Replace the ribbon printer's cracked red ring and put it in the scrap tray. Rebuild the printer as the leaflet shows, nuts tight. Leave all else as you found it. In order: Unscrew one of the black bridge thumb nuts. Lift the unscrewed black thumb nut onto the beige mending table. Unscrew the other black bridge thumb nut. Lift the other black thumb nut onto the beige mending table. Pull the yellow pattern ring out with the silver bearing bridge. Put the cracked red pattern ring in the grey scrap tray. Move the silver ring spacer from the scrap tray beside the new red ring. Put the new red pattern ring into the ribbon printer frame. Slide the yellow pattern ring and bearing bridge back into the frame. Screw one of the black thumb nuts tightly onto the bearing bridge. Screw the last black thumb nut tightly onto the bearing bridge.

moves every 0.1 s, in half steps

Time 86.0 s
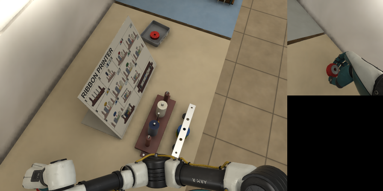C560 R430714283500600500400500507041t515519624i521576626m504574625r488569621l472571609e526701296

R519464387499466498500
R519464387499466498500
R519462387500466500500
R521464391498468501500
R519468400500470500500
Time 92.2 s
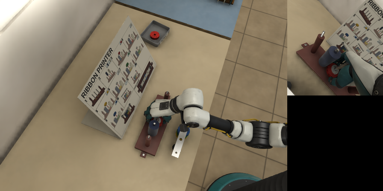C560 R530731354500600500401500514047t514516624i521580626m504578625r488571621l472573609e626711332

R503450497t501487500i500513499m500514499r500517500l500517499
R501424499501500501500t501491500i500507499m500509500
R501410499t500497500i500501500m500503500
R503396497i500498500m500499500
R514394494500502500500
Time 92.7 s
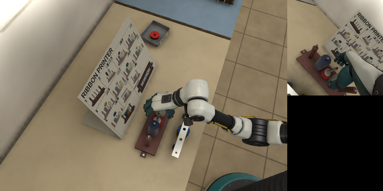C560 R530713353499600500401500514068t515505624i521589626m504589625r488588622l472590608e620705333

R548428479500508500500
R583468463500514500500
R605498451500516500500
R603508452500516500500
R583532463500512497500
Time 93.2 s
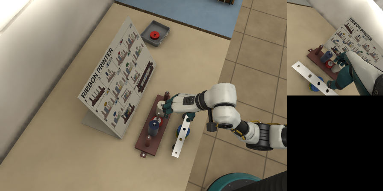C560 R546704346498600500403498523068t515506624i521588625m504589625r488588621l472590608e627713329

R555552475500508497500
R528556485
R511544494499502499500
R503524497
R501510499
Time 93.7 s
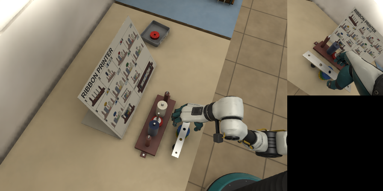C560 R556716342500600500404500528068t515506624i521588625m504589625r488588621l472590608e638721326

hold
hold
hold
R503514494
R503534491
